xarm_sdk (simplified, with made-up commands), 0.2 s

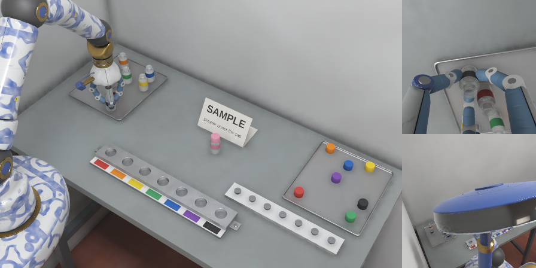R 543 112 37, 0 0 -100, 64 77 0, 24, tips 0 -20 146, 18 10 146, -18 10 146. Base. Camera -286 -795 1134, 57 39 -72, 56 -83 0
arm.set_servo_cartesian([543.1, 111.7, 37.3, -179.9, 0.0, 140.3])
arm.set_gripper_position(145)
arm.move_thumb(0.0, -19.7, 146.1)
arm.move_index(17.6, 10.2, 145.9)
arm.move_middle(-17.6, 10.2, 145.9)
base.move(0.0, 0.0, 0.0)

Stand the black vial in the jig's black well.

arm.set_servo_cartesian([542.6, 110.8, 43.2, -179.9, 0.0, 140.3])
arm.set_gripper_position(58)
arm.move_thumb(0.0, -8.1, 141.3)
arm.move_index(2.2, 1.2, 138.2)
arm.move_middle(-2.2, 0.9, 138.2)
